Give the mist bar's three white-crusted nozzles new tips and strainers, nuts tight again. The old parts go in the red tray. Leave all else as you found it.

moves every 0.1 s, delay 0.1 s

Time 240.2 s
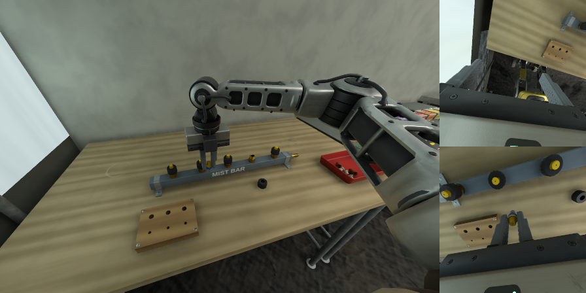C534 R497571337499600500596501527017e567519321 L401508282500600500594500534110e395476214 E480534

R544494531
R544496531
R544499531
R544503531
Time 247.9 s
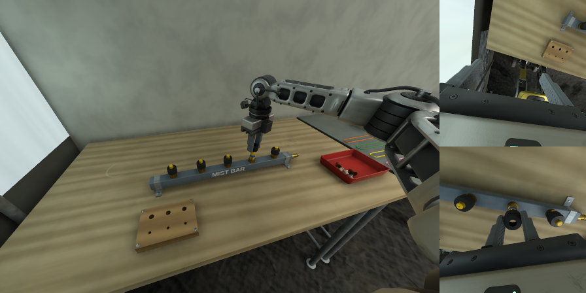C534 R532575362500600500577500564030e587523314 L401509282500600500594500534110e395476214 E480534

R500501500
R500503500
R500505500
R500506500
R500506500
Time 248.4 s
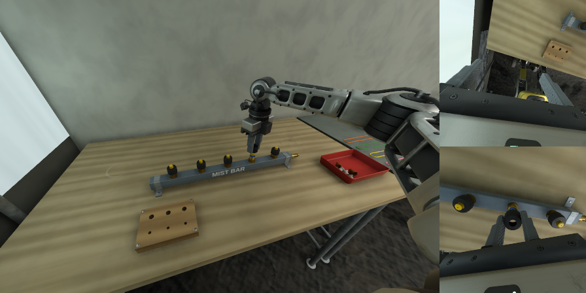C534 R532577362500600500577500564030e587524314 L401509282500600500594500534110e395476214 E480534

R500506500
R500506499
R500506499
R500506500
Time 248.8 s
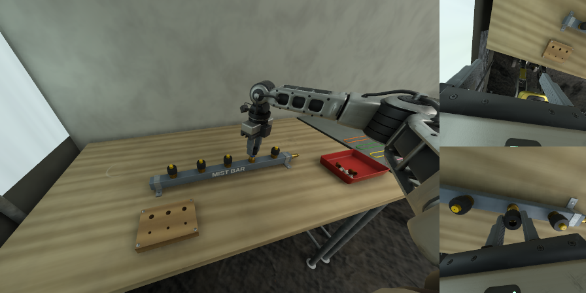C534 R532579361500600500577500564030e587525314 L401509282500600500594500534110e395476214 E480534

R500506501
R500506500
R500506500
R500504500
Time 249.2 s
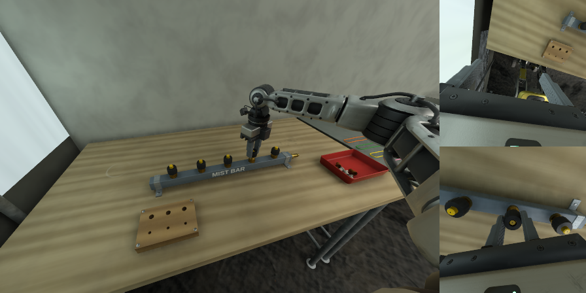C534 R532582361500600500577500564030e587526314 L401509282500600500594500534110e395476214 E480534

hold
hold
R500501500500523500500
R500502500500547500500
R500502500500557500500e500499500
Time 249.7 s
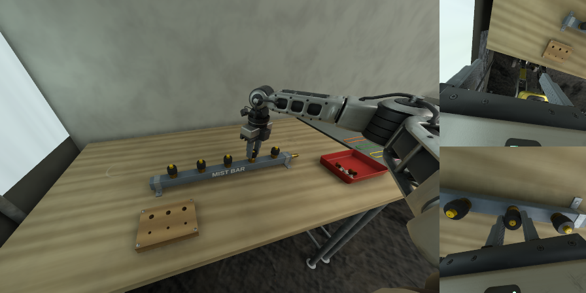C534 R532582361500600500589500545030e587526314 L401509282500600500594500534110e395476214 E480534

R500502500500557500500
R499502500500557500500
R499502500500558500500
R499502500500558500500e499496500
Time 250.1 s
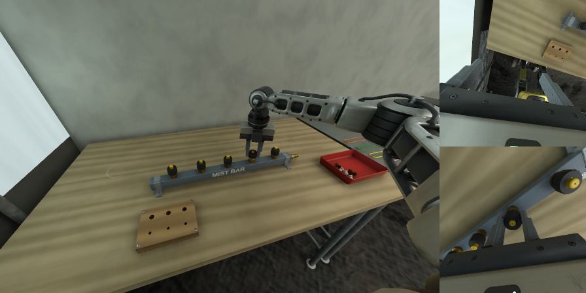C534 R532582362500600500593500464030e587527314 L401509282500600500594500534110e394476214 E480534

R499502500500557500500
R499502500500557500500
R499502500500557500500
R499502500500557500500
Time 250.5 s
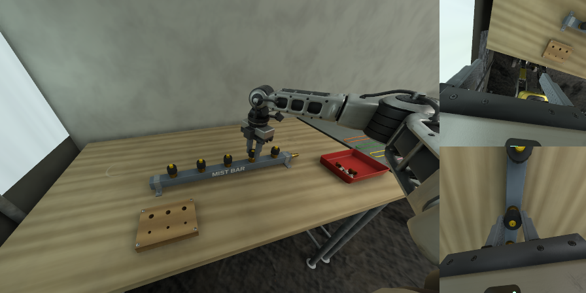C534 R532582362500600500536500407030e587525314 L401508282500600500594500534110e395476214 E480534

R499502500500558501500
R499502501500558501500
R499502501500557500500
R499502501500557500500e498497501
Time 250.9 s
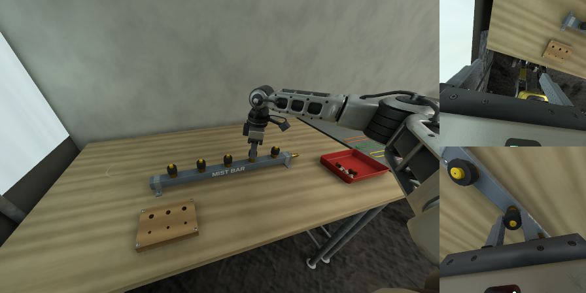C534 R532582361500600500455500411030e587525315 L401508282500600500594500534110e395476214 E480534

R499502501500558501500
R499502501500558501500
R499502501500557500500
R499502501500557500500
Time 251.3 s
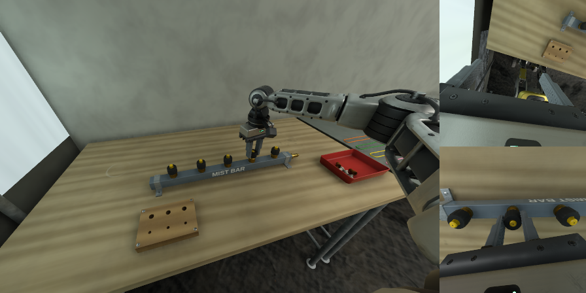C534 R532582361500600500403500474030e587525315 L401508282500600500594500534110e395476214 E480534

R499502501500558501500
R499502501500558500500e501497499
R499502501500557500500
R499502501500557500500
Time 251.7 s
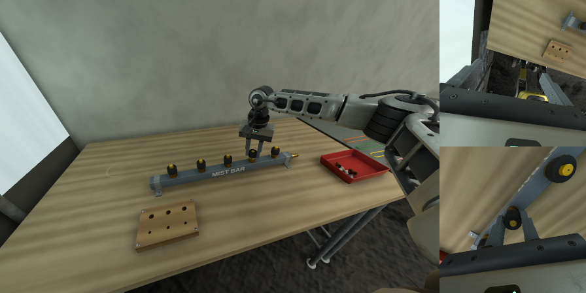C534 R532583361500600500416500554030e587524315 L401509282500600500594500534110e395476214 E480534

R500502501500558500500
R500502501501558500500
R500502501500557500500e499496500
R500502501500557500500
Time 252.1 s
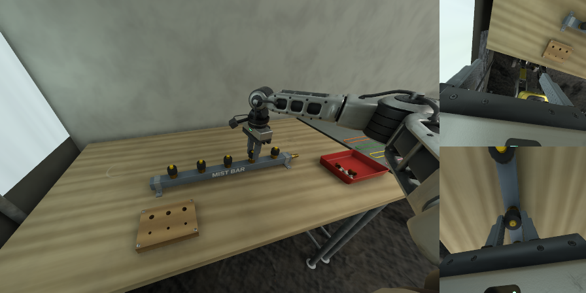C534 R532583361500600500484500599030e587524314 L401509282500600500594500534110e395477214 E480534

R500502501500554500500
R500502501500535500500
hold
hold
